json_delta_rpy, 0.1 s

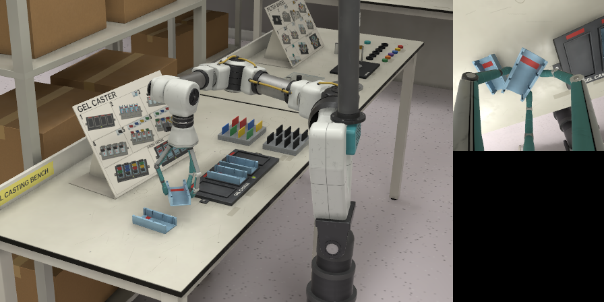R 447 -14 971, 1 1 -100, -91 -42 -1, 63, tips 0 -47 199, 27 17 198, -29 19 199. Base. Camera -172 1802 1953, 24 -88 -41, -96 -27 1

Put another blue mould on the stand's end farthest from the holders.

{"arm": {"position": {"x": -6.8, "y": -19.8, "z": -0.1}, "rotation": {"roll": 0.0, "pitch": 0.1, "yaw": 8.1}, "grip": 0.27}}
